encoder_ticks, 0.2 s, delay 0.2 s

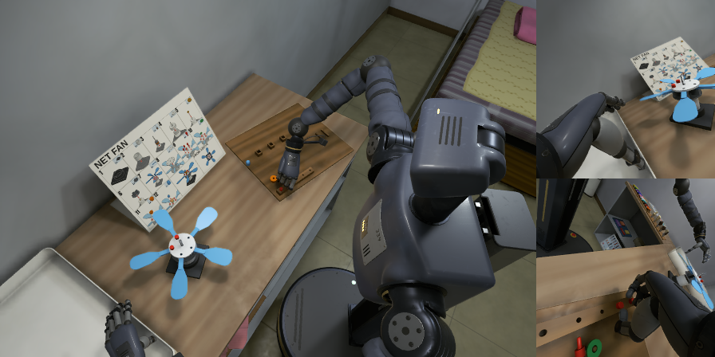R joints 11 91 -54 111 127 -39 -108, 310 -357 39, 14 3 -99, -3 100 2, 12, tips 18 27 107, 18 66 108, 7 43 74, -10 40 66, -21 39 59. L joints 48 41 -46 64 120 -46 -56, 668 213 151, 16 -54 -82, -67 55 -50, 96, tips 15 12 123, 21 -106 124, 4 -106 125, -13 -107 122, -28 -104 102. Torso joints 723. Base. Camera 358 361 1088, 2 -57 -82, -99 -11 5
2171,3083,1436,3313,3495,1607,821,12,18,27,107,18,66,108,7,43,74,-10,40,66,-21,39,59,2592,2514,1526,2774,3417,1519,1412,96,15,12,123,21,-106,124,4,-106,125,-13,-107,122,-28,-104,102,723,0,0,2048

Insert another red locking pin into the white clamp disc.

2166,3063,1433,3297,3485,1610,816,13,17,27,107,18,67,108,7,44,73,-10,40,66,-22,39,59,2592,2514,1526,2774,3417,1519,1412,96,15,12,123,21,-106,124,4,-106,125,-13,-107,122,-28,-104,102,723,0,0,2048
